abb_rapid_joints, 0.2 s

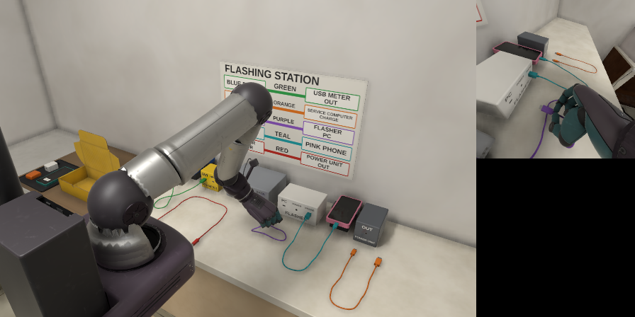R joints 13 73 31 92 80 -65 5, 583 -31 973, 39 -1 -92, -10 -99 -3, 0, tips 18 39 106, 19 54 108, 7 45 63, -10 42 57, -22 41 51. Torso joints 935. Base. Camera -258 -480 1723, 73 50 -47, 56 -83 -2
MoveAbsJ [12.9,73.1,31.3,92.3,79.7,-64.9,4.6], vmax, fine, tool0;
g_MoveTo 0.0;
Set_thumb [17.5,38.5,105.6];
Set_index [19.1,54.3,107.7];
Set_middle [6.5,44.8,63.2];
Set_ring [-10.3,42.5,56.5];
Set_little [-22.1,41.3,51.2];
Set_torso [935.3];
Set_base [0.0,0.0,0.0];

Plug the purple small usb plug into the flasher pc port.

MoveAbsJ [13.4,74.2,32.4,87.2,83.4,-63.8,-6.4], vmax, fine, tool0;
Set_thumb [17.8,41.8,103.7];
Set_index [19.5,50.3,105.1];
Set_middle [6.5,44.8,63.1];
Set_ring [-10.4,42.6,56.4];
Set_little [-21.8,41.3,51.1];
